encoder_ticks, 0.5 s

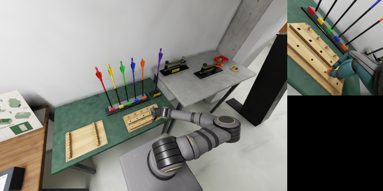R joints 102 82 58 132 -141 33 56, 383 -139 49, 0 0 -100, 100 0 0, 0, tips 13 29 105, 14 45 106, 6 37 58. Torso joints 589. Base. Camera 9 125 825, 59 -28 -76, -43 -90 0
3213,2980,2705,3545,440,2422,2688,0,13,29,105,14,45,106,6,37,58,589,0,0,2048

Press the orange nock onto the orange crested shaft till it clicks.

3089,2804,2840,3464,778,2395,2608,0,13,35,103,14,43,104,6,37,59,589,0,0,2048
